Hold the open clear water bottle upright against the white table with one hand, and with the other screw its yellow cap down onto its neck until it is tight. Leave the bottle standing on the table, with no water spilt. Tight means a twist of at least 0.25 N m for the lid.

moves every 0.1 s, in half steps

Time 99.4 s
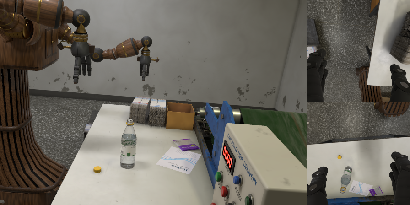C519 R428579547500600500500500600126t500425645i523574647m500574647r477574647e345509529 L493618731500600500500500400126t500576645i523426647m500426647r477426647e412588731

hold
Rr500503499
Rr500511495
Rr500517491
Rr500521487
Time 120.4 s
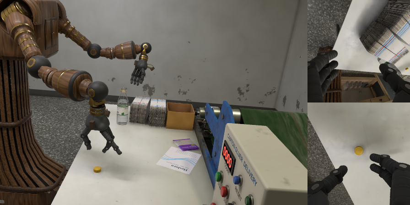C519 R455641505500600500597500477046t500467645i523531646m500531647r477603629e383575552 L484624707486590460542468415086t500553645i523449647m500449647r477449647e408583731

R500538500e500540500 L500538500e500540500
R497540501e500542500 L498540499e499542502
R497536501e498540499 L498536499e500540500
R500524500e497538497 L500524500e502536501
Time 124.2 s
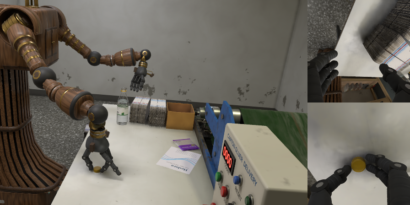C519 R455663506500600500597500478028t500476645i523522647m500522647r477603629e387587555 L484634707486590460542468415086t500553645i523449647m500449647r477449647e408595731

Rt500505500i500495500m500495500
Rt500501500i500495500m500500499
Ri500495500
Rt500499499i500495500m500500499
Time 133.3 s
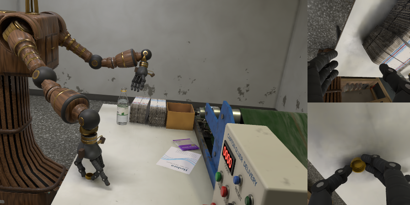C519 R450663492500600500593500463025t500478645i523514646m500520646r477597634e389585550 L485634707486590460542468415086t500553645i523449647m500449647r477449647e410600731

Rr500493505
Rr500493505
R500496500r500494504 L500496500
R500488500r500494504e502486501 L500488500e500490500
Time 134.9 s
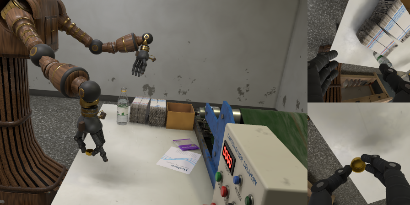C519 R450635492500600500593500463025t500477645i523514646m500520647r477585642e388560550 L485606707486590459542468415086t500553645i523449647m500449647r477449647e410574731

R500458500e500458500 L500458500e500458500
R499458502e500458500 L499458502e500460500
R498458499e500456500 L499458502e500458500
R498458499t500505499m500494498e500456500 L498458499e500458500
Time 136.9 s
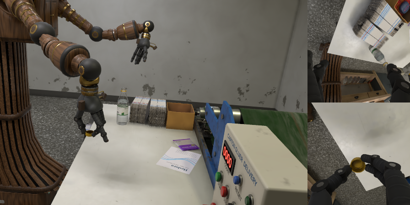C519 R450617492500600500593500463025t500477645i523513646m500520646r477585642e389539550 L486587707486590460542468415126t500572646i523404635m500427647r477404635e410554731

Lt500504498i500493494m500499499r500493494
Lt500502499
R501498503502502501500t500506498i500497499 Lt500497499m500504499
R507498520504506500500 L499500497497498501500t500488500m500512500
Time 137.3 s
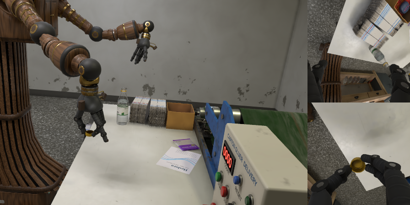C519 R450616492500600500593500462025t500477645i523513646m500520646r477585642e390538550 L485587707486590460542468415126t500574645i523399630m500428647r477399630e410554731

R517500542508510501500 L500502494496494500500m500512500
R526502567511514505500 L502504490496492500500t500490500m500512500
R537498589513520505500 L504504486493492501500t500492500m500511500
R540500606515524506500 L503506482492490503500m500511500
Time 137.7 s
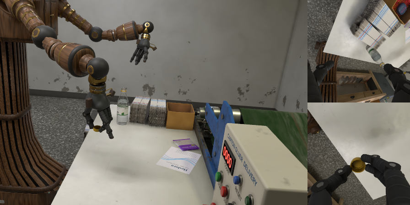C519 R456617506498600508588506453025t500477645i523514646m500520646r477585642e390544554 L486588705487589455546466418101t500562646i523399630m500443647r477399630e410555731

R542496613517526505500 L504508480490488502500t500494499m500511500
R540496616517526505500 L506508476490484502500t500494499m500511500
R538496616516524504500 L504508474488482504500t500493499m500512500
R540494618514524504500t500508498i500495499m500493498 L505510472485482505500t500492500m500512500
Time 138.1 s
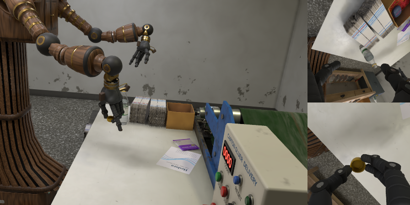C519 R465616532497598520577515438025t500477645i523514646m500520646r477585642e391552561 L487590699490584447556461427081t500555645i523399630m500456647r477399630e408556731

R538494618514526504500m500492498 L506512470485480505500t500491500m500512500
R536494617514526502500t500506499i500496499m500494499 L507512468485480505500t500491500m500505500
R535494619514524502500m500494498 L506512466482478506500t500490500m500505500
R533494618514526502500t500506498 L506512466482478506500t500491500m500504500
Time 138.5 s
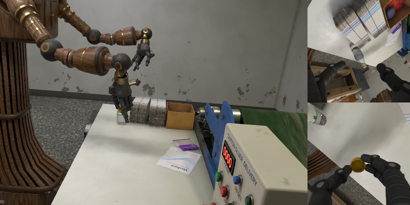C519 R473615558500595530563523426025t500477645i523513647m500520647r477585642e392559570 L489593692496577437568456442062t500546645i523399630m500465647r477399630e406559730

R533494618514526502500t500506498 L506512466482478506500t500491500
R531494619513526501500 L508512466482478506500t500497500m500502500
R531490619513526499500 L506514466484478506500t500494499i500500499m500512497r500500499
R531490619515528500500 L506512466484478506500t500497500i500499499m500501500r500499499
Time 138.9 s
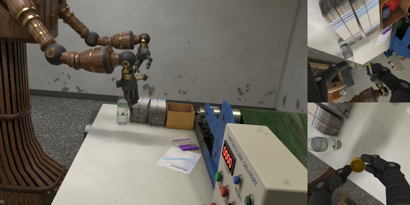C519 R480613585506592539547531418025t500477645i523513647m500520646r477585642e393565581 L491596684504569427579453460051t500539645i523399631m500470646r477399631e403563728

R529492618515528500500 L506510466482480506500t500495500
R528490620516528498500 L507512468484480506500t500498500m500496501
R528490620516530498500 L506512470484480506500t500496500i500496497m500497500r500496497
R526490619518530499500 L504510474485482505500
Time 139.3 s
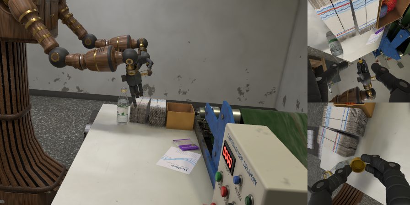C519 R487611612516587547528541413025t500477645i523513647m500520646r477585642e393571594 L493598677512560421586454479047t500535645i523399631m500470647r477399631e400567726

R526488619518530499500 L504508476488484504500i500498498r500498498
R526488619518530499500 L503506477490488504500
R524488618518530499500 L503506482491488505500
R521488611517528496500 L502506486492490503500
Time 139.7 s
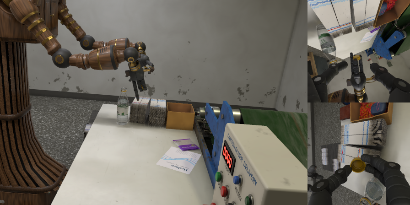C519 R492609638527580553509553416025t500477645i523513647m500520646r477585642e392574609 L494600672519554418589456492046t500533645i523397629m500469646r477397629e397569724

R518488598514526497500 L501504487493492501500
R512490574510520498500 L502502490495494502500
R508494549507512499500 L501502492497496501500
R503498523504506500500 L500500496
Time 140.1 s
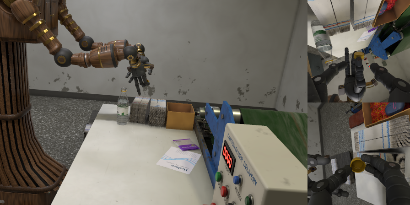C519 R496607655536575555497560420025t500477645i523513647m500520646r477585642e389575620 L494601670522550416590457498046t500533645i523397629m500469646r477397629e396570723

R500498506501502498500 L499500497500498500500
hold
hold
hold
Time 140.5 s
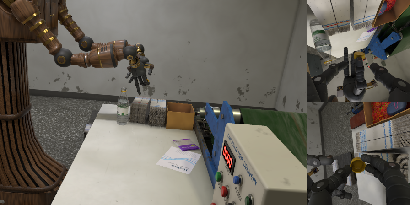C519 R496607656538575555497560420025t500477645i523513647m500520646r477585642e389576621 L494601669523550417590457498046t500533645i523397629m500469646r477397629e395570723

hold
L504508484
L507518468
R501500498 L510520461
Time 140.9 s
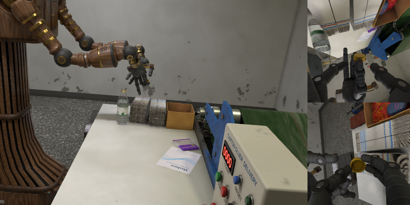C519 R496607656538575554497560420025t500477645i523513647m500520646r477585642e389576621 L495603666523550417590457498046t500533645i523397629m500469646r477397629e397569721

L509520463
L507518468
L504512480
L502506490
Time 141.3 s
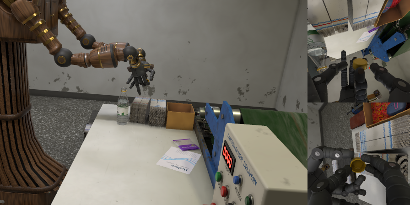C519 R496607656537575555497560420025t500477645i523513647m500520646r477585642e389576621 L497607659523550417590457498046t500533645i523397629m500469646r477397629e399566718

hold
hold
hold
Lt500496500m500504500
Lt500495500m500505500
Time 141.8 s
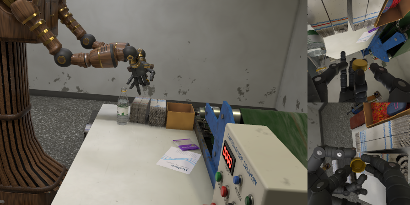C519 R496607656537575555497560420025t500477645i523513647m500520646r477585642e389576621 L497607659523550417590457498043t500532645i523397629m500471646r477397629e400565718

Lt500495500
Lt500495500m500505500
Lt500495500m500505500
Lt500495500
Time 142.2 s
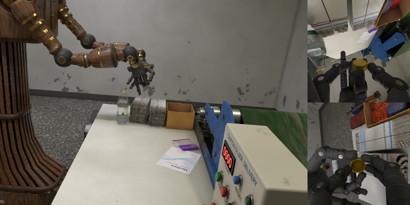C519 R496607656537575555497560420025t500477645i523513647m500520646r477585642e389576621 L497607659523550417590457498032t500526645i523397629m500476646r477397629e400565718

Lt500499500m500505500
Lt500501500m500504500
Lm500505500
Lt500497499m500502499
Lt500492498i500503503m500506498r500504503
Lt500489497i500506505m500509496r500506505
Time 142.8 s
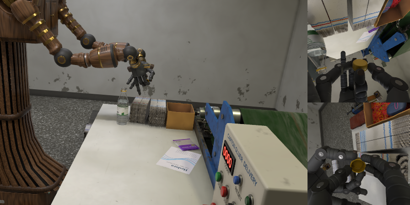C519 R496607656537575555497560420025t500477645i523513647m500520646r477585642e389576621 L497607659523550417590457498028t500526645i523397629m500480646r477398630e400565718

Lt500491498m500510497r500506505
Li500506505r500506505
Lt500492498i500506505r500506505
Li500506505r500507505
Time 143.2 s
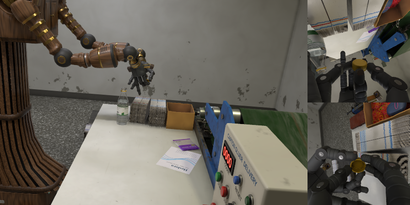C519 R496607656537575555497560420025t500477645i523513647m500520646r477585642e389576621 L497607659523550417590457498027t500525645i523404635m500480646r477405636e400565718

Li500507505r500507504
Rt500504499i500497499m500496499 Lr500507504
Rt500501500i500499500m500499500 Lr500507504
Rt500499500i500501500m500501500 Li500502501r500507504
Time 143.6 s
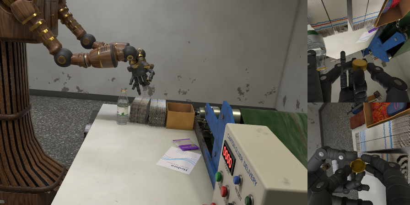C519 R496607656537575555497560420026t500477645i523514647m500520647r477585642e389576621 L497607659523550417590457498027t500524645i523411640m500480646r477413641e400565718

Rt500498500i500502500m500502500 Li500502501r500507504
Rt500497500i500504500m500503500 Li500503501r500506503
Rt500495500i500505500m500504500 Li500503502
Rt500490500i500516500m500510500r500508494 Li500504502
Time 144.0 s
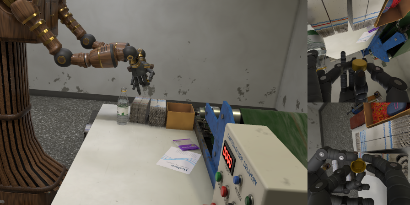C519 R496607656538575555497560420032t500474645i523517647m500523647r477585642e389576621 L497607659523550417590457498027t500524645i523414642m500480646r477421645e400565718

Rt500493500i500514500m500508500r500513491 Li500505502m500511496r500502501
Rr500514490 Li500502501
Rr500511492 Li500503501r500501500
Rr500506495 Li500504502
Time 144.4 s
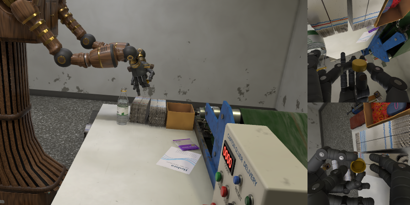C519 R496607656537575555497560420046t500467645i523531647m500531647r477599633e389576621 L497607659523550417590457498026t500524645i523418643m500480646r477422645e400565718

Li500503501
Li500503501
Rr500502498
Rr500501499
R498496499
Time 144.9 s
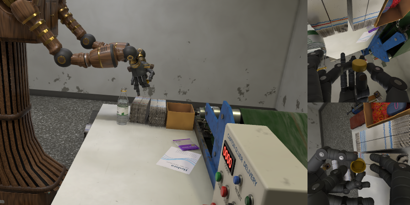C519 R496607656537575555497560420046t500467645i523531647m500531647r477601630e389576621 L497607659523550417590457498026t500524645i523423645m500480646r477422645e400565718

R493486491r500502498
R486474481
R479462472
R477456467 L498498499499502497500
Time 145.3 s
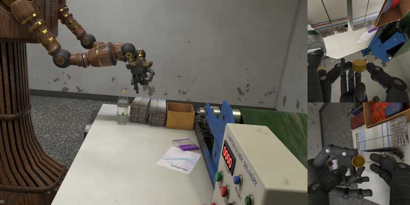C519 R493602652538575554497560420046t500467645i523531647m500531647r477601630e387577619 L497607659523550417590457498026t500524645i523423645m500480646r477422645e400565718

R479460472 L500498500504508486500
R484470480 L500500500508518471500
R491484490 L500500500512530451500
L501500503516538435500
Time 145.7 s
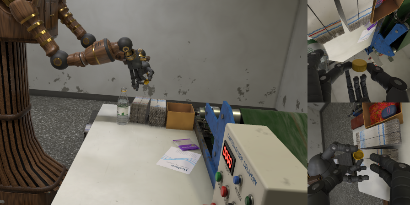C519 R490595648538575554497560420046t500467645i523531647m500531647r477601630e386578615 L497607659522550416577438484026t500524645i523423645m500480646r477422645e400565718

L501500503520544426500
L500500500520548420500
L500500500521548418500
L500500500521548418500
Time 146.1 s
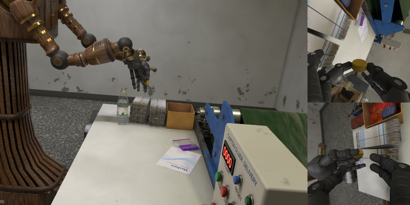C519 R490595648537575555497560420046t500467645i523531647m500531647r477601630e386578615 L498607659523550416520413454026t500524645i523423645m500480646r477422645e400565718

L500500500522550416500
L500498500522550416500
L500498500523550414500
L500498500523552414500
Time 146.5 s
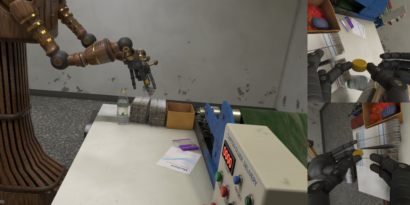C519 R490595648537575555497560420046t500468645i523531647m500531647r477601630e386578615 L498607659523550416448433446026t500524645i523423645m500480646r477422645e400565718

L500498500523552414500
L500498500523552414500
L498498499523550414500
L498498499523550414500
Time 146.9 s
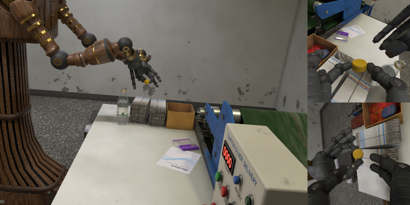C519 R490595648537575555497560420046t500467645i523531647m500531647r477601630e386578615 L498607659523550416405492469026t500524645i523423645m500480646r477422645e401564718

L500498500520548420500
L500498500516540435500
L500498500512528455500
L498500499507514479500
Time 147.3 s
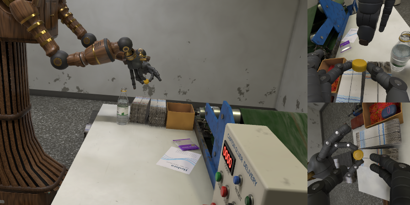C519 R490595648537575555497560420046t500467645i523531647m500531647r477601630e386578615 L498607659522550416409541500026t500524645i523423645m500480646r477422645e401564718

hold
L500498500
L500498500
R503504503
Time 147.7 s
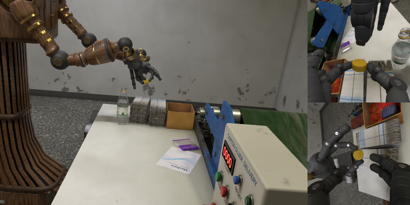C519 R490595648537575555497560420046t500467645i523531647m500531647r477601630e386578615 L498607659522550416410543502026t500524645i523423645m500480646r477422645e401564718

R508514512
R513526521
R515534526
R515534526
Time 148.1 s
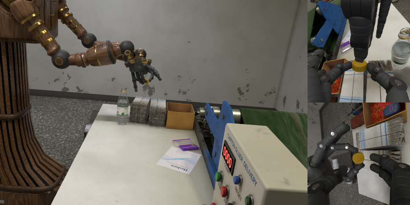C519 R492601652537575555497560420046t500467645i523531647m500531647r477601630e387577618 L498607659522550416410543502026t500524645i523423645m500480646r477422645e401564718

R512526522
R508520516
R508516512
R505512509
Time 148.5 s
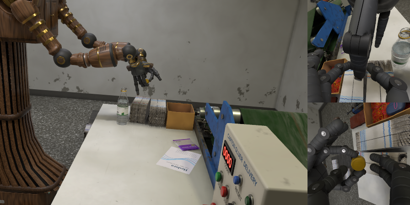C519 R495606656537575555497560420046t500467645i523531647m500531647r477601630e388576621 L498607659522550416410543502026t500524645i523423645m500480646r477422645e401564718

R502506505
hold
hold
hold
R498496499t500505500i500494500m500495500r500501499
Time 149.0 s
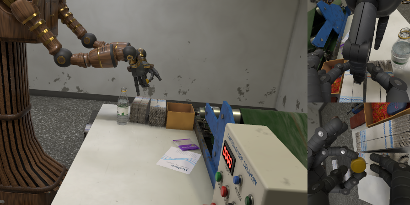C519 R495607656537575555497560420046t500467645i523531647m500531647r477601630e389576621 L498607659522550416410543502026t500524645i523423645m500480646r477422645e401564718

hold
Rt500506500m500495500
Rt500506500i500494500m500495500r500502498
Rt500506500i500494500m500495500
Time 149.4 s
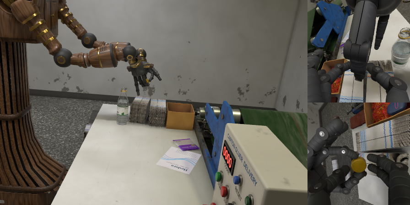C519 R495607656537575555497560420035t500473645i523525647m500526647r477600631e389576621 L498607659522550416410543502026t500524645i523423645m500480646r477422645e401564718

Rt500506500i500494500m500495500
Rt500506500i500494500m500495500
Rt500506500i500494500m500495500
R500498500t500501500i500494500m500499500
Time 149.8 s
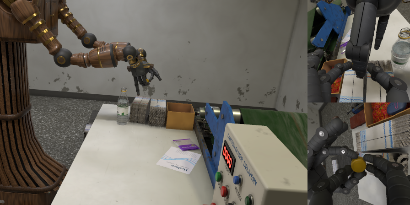C519 R495607656537575555497560420025t500478645i523518647m500521647r477600631e389576621 L498607659522550416410543502026t500524645i523423645m500480646r477422645e401564718

Ri500497499
Rt500505498m500496498r500502498
Rt500509497i500495498m500493498r500499501
Rr500496504
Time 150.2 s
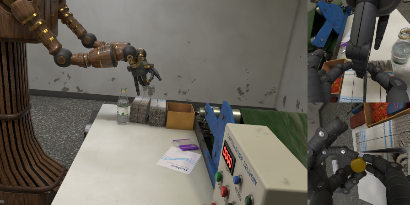C519 R495607656537575555497560420024t500479645i523517647m500521647r477599632e389576621 L498607659522550416410543502026t500524645i523423645m500480646r477422645e401564718

Rr500494505
Rt500507498r500493505 Lt500493498m500510497
Rr500494504 Lt500501501m500502500r500501500
Rr500495503 Lt500520506i500501501m500485505r500502501
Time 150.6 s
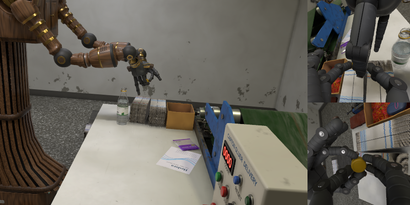C519 R495607656537575555497560420024t500480645i523517647m500521647r477592638e389576621 L498607659522550416410543502027t500524645i523423645m500479646r477423645e401564718

Rr500494504 Lt500540504i500503501m500463504r500503501
Ri500495498r500493504 Lt500544500m500458501
Lt500535496m500462497r500502501
Lm500477495
